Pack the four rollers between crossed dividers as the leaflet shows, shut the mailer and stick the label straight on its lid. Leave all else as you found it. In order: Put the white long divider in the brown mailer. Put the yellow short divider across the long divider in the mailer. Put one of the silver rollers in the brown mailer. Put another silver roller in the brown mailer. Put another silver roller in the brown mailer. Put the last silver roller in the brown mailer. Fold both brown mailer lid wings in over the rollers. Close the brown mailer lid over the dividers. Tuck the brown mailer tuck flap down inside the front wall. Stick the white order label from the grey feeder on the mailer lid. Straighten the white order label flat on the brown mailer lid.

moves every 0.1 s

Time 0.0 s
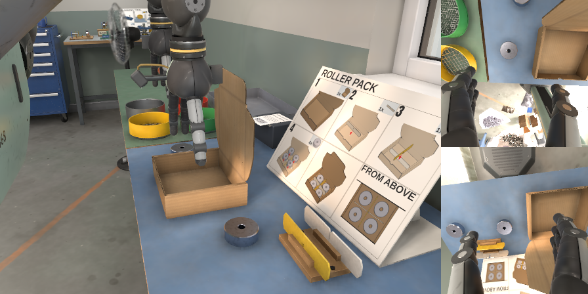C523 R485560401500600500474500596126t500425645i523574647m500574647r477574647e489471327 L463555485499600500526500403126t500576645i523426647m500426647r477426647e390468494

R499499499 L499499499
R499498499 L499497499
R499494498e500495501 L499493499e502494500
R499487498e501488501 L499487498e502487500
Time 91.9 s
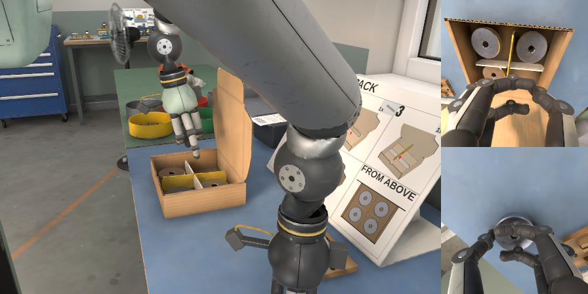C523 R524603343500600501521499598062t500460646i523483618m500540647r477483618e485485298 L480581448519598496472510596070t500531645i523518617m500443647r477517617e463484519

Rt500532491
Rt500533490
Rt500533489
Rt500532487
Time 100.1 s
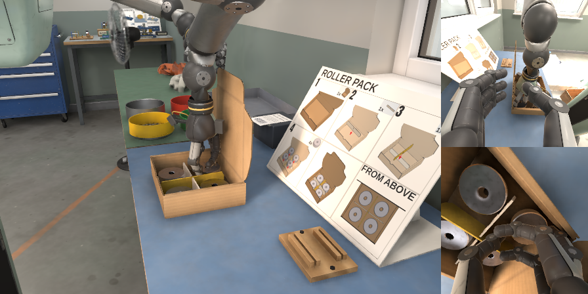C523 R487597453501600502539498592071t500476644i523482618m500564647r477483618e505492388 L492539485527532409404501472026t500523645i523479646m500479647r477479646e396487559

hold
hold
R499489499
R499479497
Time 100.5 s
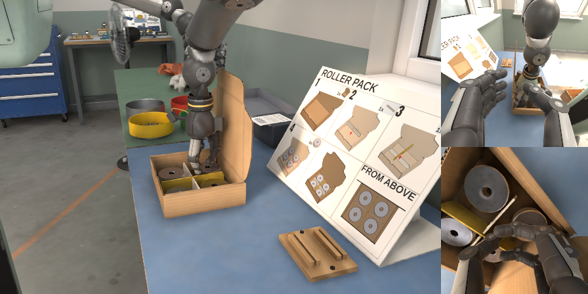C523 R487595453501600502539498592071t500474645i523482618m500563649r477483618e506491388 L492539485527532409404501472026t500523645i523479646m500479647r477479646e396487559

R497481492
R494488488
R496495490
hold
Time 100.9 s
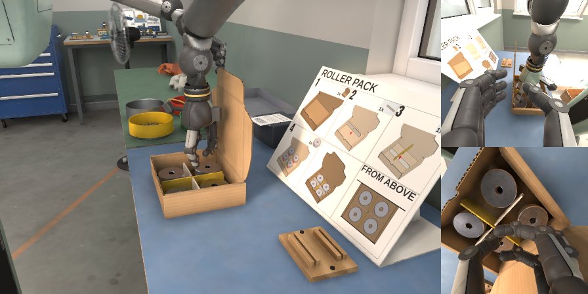C523 R486589449502600502539498592071t500474645i523482618m500563649r477483618e507488384 L492539485527532409404501472026t500523645i523479646m500479647r477479646e396487559

hold
R499499500
hold
hold
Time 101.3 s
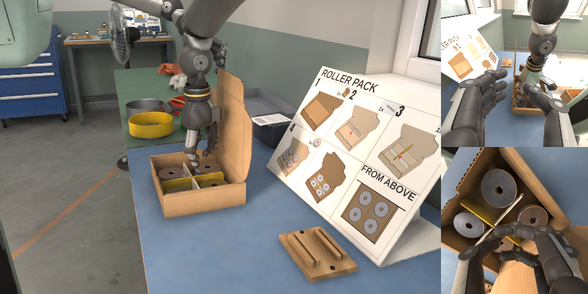C523 R486589450501600502539498592071t500474645i523482618m500563649r477483618e507488385 L492539485527532409404501472026t500523645i523479646m500479647r477479646e396487559

R494500488503500499500
R489502478505500498500
R488506477505500498500
R491511483503500499500
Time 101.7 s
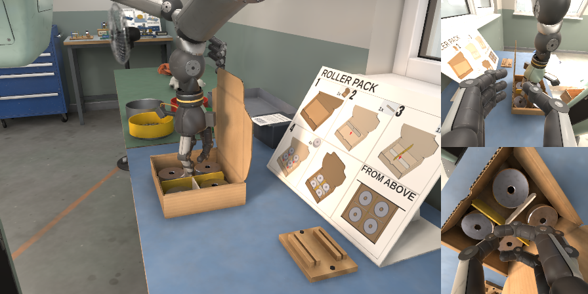C523 R483591443504600507539492592071t500474645i523482618m500563649r477483618e509490377 L492539485527532409404501472026t500523645i523479646m500479647r477479646e396487559

R495514491
R498513498501500500500
R501508503e498503505
R503502505
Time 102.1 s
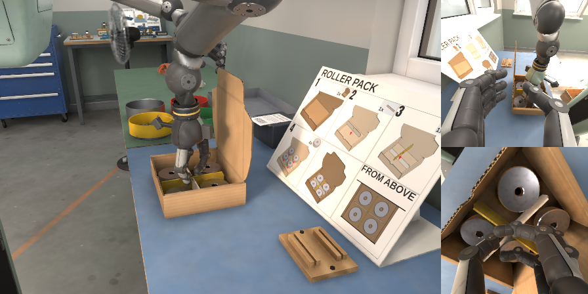C523 R482596442504600509539491592071t500474645i523482618m500563649r477483618e509493375 L492539485527532409404501472026t500523645i523479646m500479647r477479646e396487559

R503499507
R502499506
R501497503
R499494500
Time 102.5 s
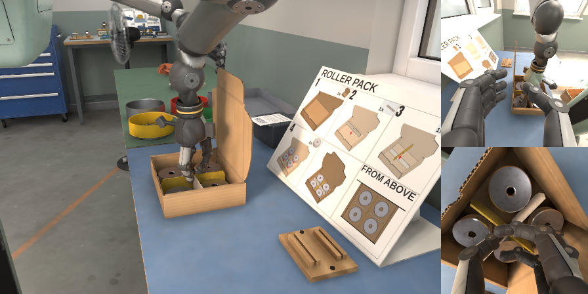C523 R483596445504600509539491592071t500474645i523482618m500563649r477483618e508492377 L492539485527532409404501472026t500523645i523479646m500479647r477479646e396487559

R498487497
R497480494
R495477485498500500500
R491478477497500501500
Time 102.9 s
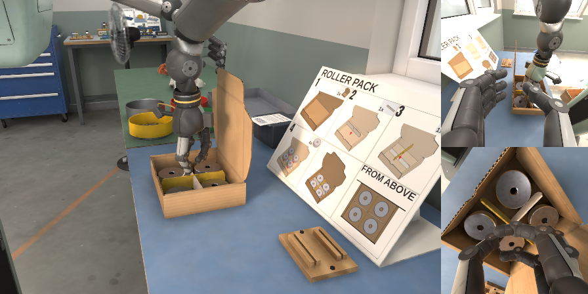C523 R482588442504600508539491592071t500474645i523482618m500563649r477483618e509488375 L492539485527532409404501472026t500523645i523479646m500479647r477479646e396487559

R490482473497500501500
R490487473496500502500e503483490
R492491478e501481496
R494494485498500501500e501485497
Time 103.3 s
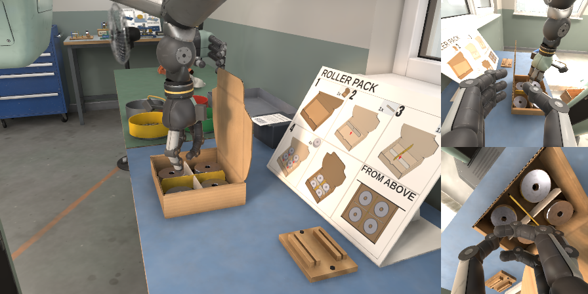C523 R478582431502600503539496592071t500474645i523482618m500563649r477483618e511481370 L492539485527532409404501472026t500523645i523479646m500479647r477479646e396487559

R497496492e501491500
Re501496501
R499500498
hold
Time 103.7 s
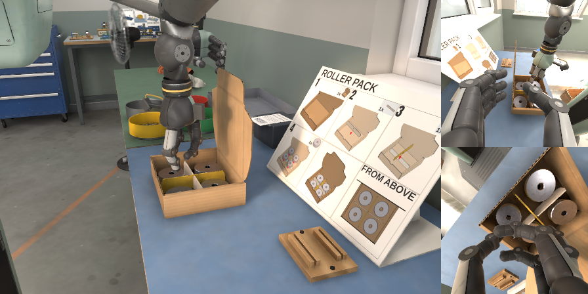C523 R477582429501600502539497592071t500474645i523482618m500563649r477483618e511479370 L492539485527532409404501472026t500523645i523479646m500479647r477479646e396487559

hold
hold
L503502489500500501500t500497500i500503500m500504500r500503500
L507505480t500495500i500505500m500505500r500504500
L509507475500501501500m500505500r500504500
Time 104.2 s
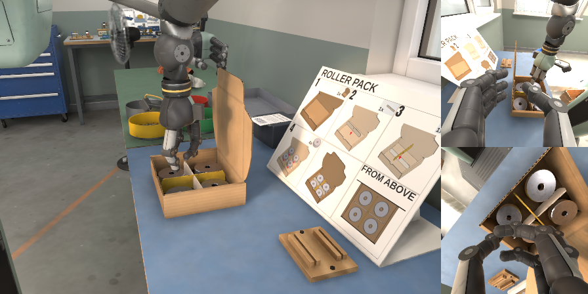C523 R477582429501600502539497592071t500474645i523482618m500563649r477483618e511479370 L494541481527532409404500472022t500521645i523481646m500482647r477481646e399488559

L509508474500501502500t500495500i500505500m500504500r500504500
L507508473t500493498i500503499m500504499r500503499
L506507476t500499500i500501500m500501500r500501500
L504505482t500498500i500501500m500502500r500501500
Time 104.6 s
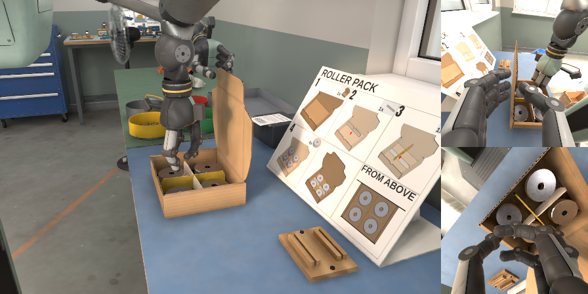C523 R477582429501600502539497592071t500474645i523482618m500563649r477483618e511479370 L497544470525533409404499473012t500515644i523485646m500486646r477484646e406492557

L502503487t500491497i500505499m500505498r500505499
L501501492t500501500i500501500m500499500r500500501
Lt500502501m500498500r500500501
L499499499i500498501m500497501
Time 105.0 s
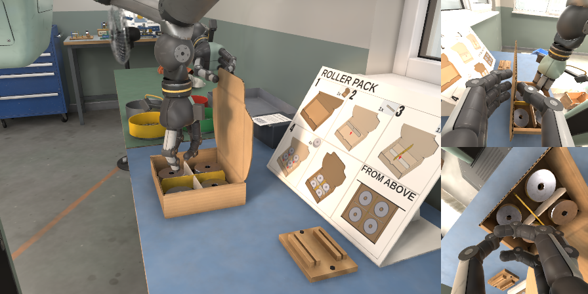C523 R477582429501600502539497592071t500474645i523482618m500563649r477483618e511479370 L498546467525533409404499473009t500514644i523487646m500487646r477486647e409493556

hold
R499497498500501500500t500494500i500521519m500471499r500520519 L499499499500500498500
R497487492502502503500i500541527m500470499r500541527 L497499498502500492500e497497501
R495476485505504506500 L494499497505500484500t500501500
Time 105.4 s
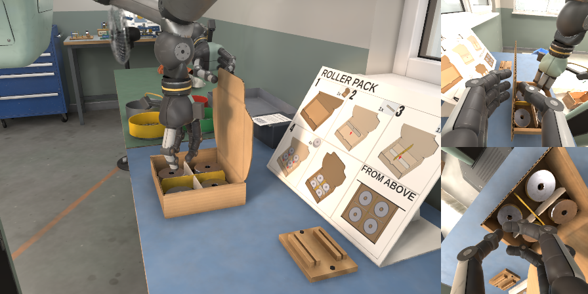C523 R477580428499600503540497591053t500471645i523500635m500541649r477499635e511478367 L498546467527532409404504473012t500515645i523486647m500486646r477485647e408492557

R494465478508505509500i500527510m500489497r500527510 L492500496508500475500
R495458473509506511500i500516504m500494498r500516504 L491501496510500468500
R499454472509507512500m500497499 L491502497511500463500
R503455473510507514500 L492504497511500461500
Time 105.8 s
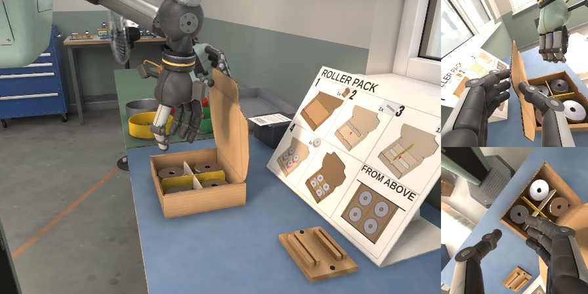C523 R475562417485598517550493587045t500468645i523528646m500530646r477528646e508471338 L495546466541528413417550477013t500516645i523485647m500485646r477485647e399493558

R511457475510507516500 L493505498511500461500e490506500
R521459478511508518500 L494507498512500461500
R533466482511509521500 L495508498512500460500t500499500i500505498
R542474487511509522500e481503473 L495510498512500461500i500508497
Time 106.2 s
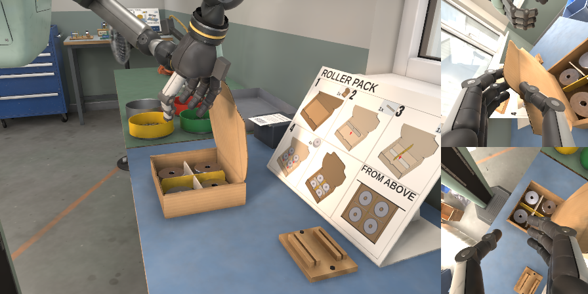C523 R483544408464587535561494579045t500468645i523530646m500530646r477530646e495470310 L492548465554513417460591489014t500517645i523477649m500485646r477485647e395497558

R549487493510508522500 L497511499512500462500i500512497
R552499499510507521500 L498512500511500464500i500515496
R551513504509507521500 L499512500510500468500i500517495
R548522508507506519500 L500511500509500471500i500519495e514516493
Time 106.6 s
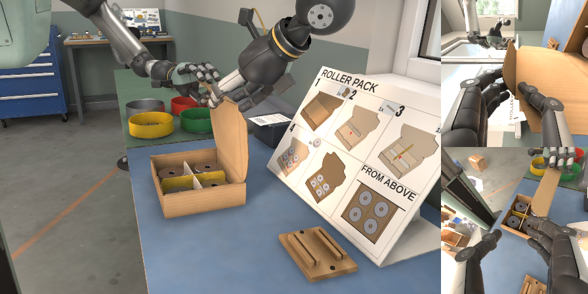C523 R505543408444565552570504571045t500468645i523530646m500530646r477530646e497475312 L492551465556495418514599504012t500515644i523477649m500485646r477485647e398504555

R542529510506504517500 L500509500508500476500i500519494e514513493
R537532512505504515500 L499507500506500481500t500502501i500518494e511512494
R530531512504503512500 L499505500504500487500i500516494
R524528510504503509500 L499504501503500491500
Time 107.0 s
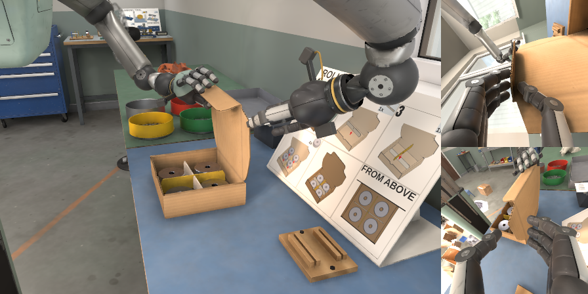C523 R522555413433545559571516568045t500468645i523530646m500530646r477530646e507483334 L492553465554486417542590512012t500515645i523487646m500485647r477485647e402509553

R517521508503502507500 Lt500503501
R510514505501501505500 Li500509496
R505506503 L500501500i500508496
Li500507497
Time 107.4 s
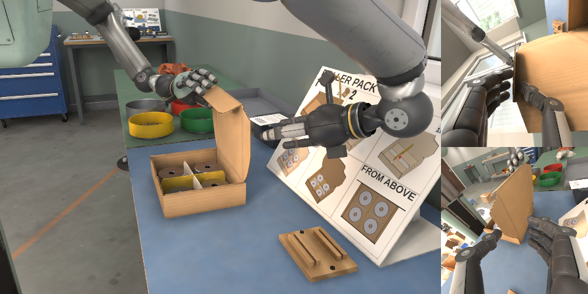C523 R528562416431538562571520567045t500468645i523530646m500530646r477530646e510488348 L492553465554485417545588513014t500517645i523490645m500485647r477485647e402510553

R499500499 Li500506497
Lt500501500i500505498
Li500504498
Li500503498
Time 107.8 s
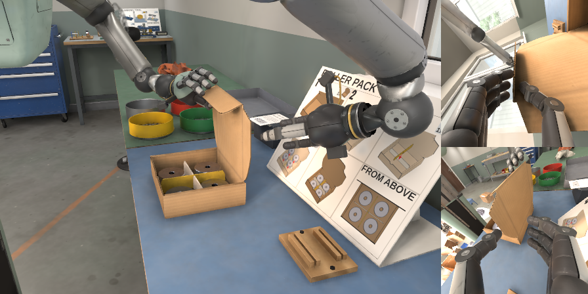C523 R528562416431538562571520567045t500468645i523530646m500530646r477530646e510488347 L492553465554485417545588513014t500517645i523490645m500485647r477485647e402510553

Li500503498
R498500501 Lt500500499i500503499
Li500503499
R499499500 Li500503499
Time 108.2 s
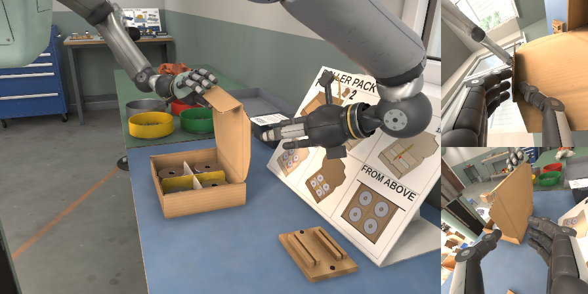C523 R528563416431538562571520567045t500468645i523530646m500530646r477530646e510489347 L492553465554485417545588513014t500517645i523487646m500485647r477485647e402510553

Li500503499
Li500503499
Li500503499
R497501502 Lt500505501i500498499m500496500r500496500
